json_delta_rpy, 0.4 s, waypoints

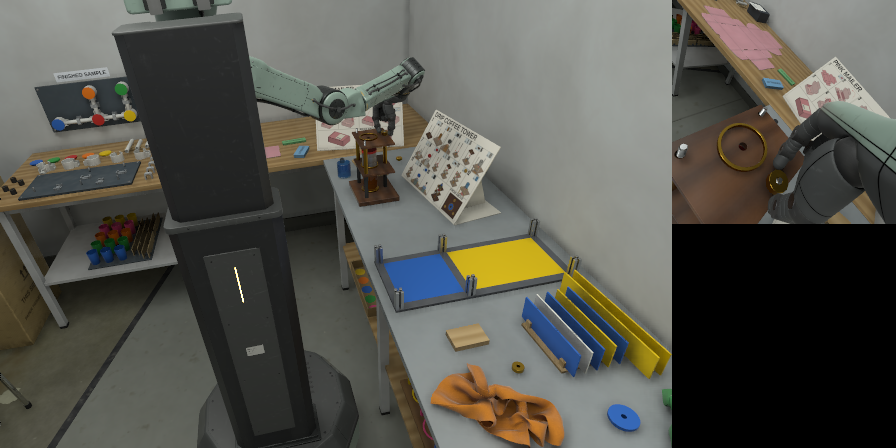R 484 -561 260, 0 0 -100, 94 34 0, 17, tips 14 30 149, 28 79 151, 8 54 85, -13 50 74. Base. Camera -1051 -116 885, 83 -13 -54, -19 -98 -7

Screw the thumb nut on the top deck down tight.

{"arm": {"position": {"x": 0.1, "y": 0.1, "z": 0.0}, "grip": 0.00, "thumb": {"thumb_x": -7.1, "thumb_y": 15.6, "thumb_z": -0.9}, "index": {"index_x": 6.5, "index_y": -15.0, "index_z": -1.9}, "middle": {"middle_x": 0.0, "middle_y": -0.1, "middle_z": -0.8}, "ring": {"ring_x": 0.0, "ring_y": 0.0, "ring_z": 0.1}}, "base": {"forward": -0.1, "left": 0.0, "turn_left": 0.0}}
